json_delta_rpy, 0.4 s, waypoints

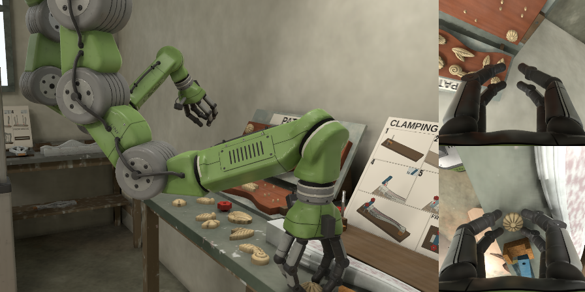R 363 -496 17, 0 0 -100, 98 -20 0, 31, tips 18 -24 146, 18 23 147, -18 24 147, -18 -24 147. L 586 299 205, 59 12 -80, -37 92 -13, 19, tips 19 18 147, 18 -18 147, -18 -18 147, -18 17 147. Base. Camera -114 -1001 371, 49 85 -17, 87 -50 2

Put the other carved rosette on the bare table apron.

{"right": {"position": {"x": -0.4, "y": 0.1, "z": -2.0}, "rotation": {"roll": 0.0, "pitch": -0.1, "yaw": 0.0}, "index": {"index_x": 0.0, "index_y": -0.2, "index_z": 0.1}, "middle": {"middle_x": 0.0, "middle_y": 0.5, "middle_z": 0.0}, "ring": {"ring_x": 0.0, "ring_y": -0.5, "ring_z": 0.0}}, "left": {"position": {"x": -0.2, "y": 0.2, "z": 0.0}, "grip": 0.16, "thumb": {"thumb_x": 0.3, "thumb_y": 0.7, "thumb_z": 0.4}, "index": {"index_x": 0.0, "index_y": 0.3, "index_z": -0.1}, "middle": {"middle_x": 0.0, "middle_y": 0.4, "middle_z": -0.1}, "ring": {"ring_x": 0.0, "ring_y": -0.4, "ring_z": -0.1}}, "base": {"forward": -0.1, "left": 0.1, "turn_left": 0.0}}
